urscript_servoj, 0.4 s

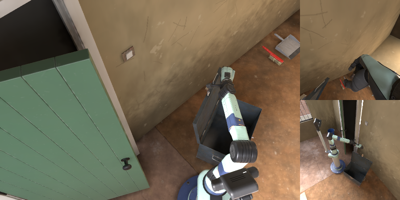R joints 54 10 59 101 -69 13 64, 624 -14 1130, 51 -5 -86, 86 -9 51, 18, tips 15 24 125, 15 70 125, 6 44 74, -10 40 66, -22 39 60. Camera -341 232 2598, 46 12 -88, 9 -99 -8
servoj([0.9445, 0.1703, 1.0271, 1.7637, -1.1956, 0.2340, 1.1204])
rq_move(207)
set_thumb([0.015, 0.024, 0.125])
set_index([0.015, 0.070, 0.125])
set_middle([0.006, 0.044, 0.074])
set_ring([-0.010, 0.040, 0.066])
set_little([-0.022, 0.039, 0.060])

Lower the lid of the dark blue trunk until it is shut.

servoj([0.7534, 0.4656, 0.7281, 1.6877, -1.6871, -0.0944, 1.2222])
set_thumb([0.015, 0.023, 0.125])
set_index([0.015, 0.070, 0.126])
set_ring([-0.010, 0.040, 0.067])
set_little([-0.021, 0.039, 0.059])
